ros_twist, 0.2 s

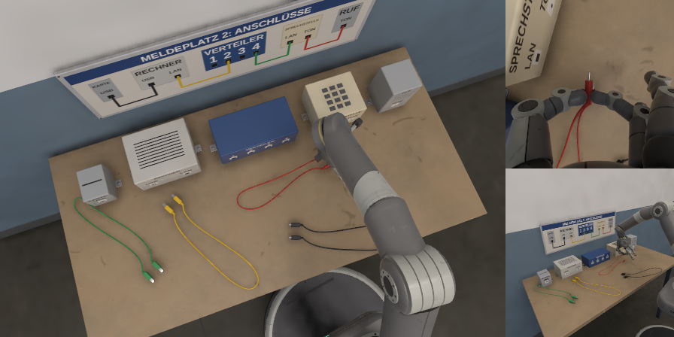R 618 -209 885, -4 -26 -97, -98 -17 8, 4, tips 0 -16 158, 30 95 176, 0 11 161, -30 95 176. Base. Camera 446 185 2025, 21 -12 -97, -46 -89 1

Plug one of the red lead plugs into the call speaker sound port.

twist: {linear: {x: -0.055, y: -0.141, z: 0.068}, angular: {x: 0.01, y: -0.17, z: 0.70}}
gripper: {position: 0.000}
thumb: {thumb_x: 0.000, thumb_y: 0.015, thumb_z: -0.010}
index: {index_x: 0.000, index_y: 0.000, index_z: 0.000}
middle: {middle_x: 0.000, middle_y: -0.025, middle_z: -0.020}
ring: {ring_x: 0.000, ring_y: 0.000, ring_z: 0.000}
cmd_vel: {linear: {x: 0.000, y: 0.000}, angular: {z: 0.00}}
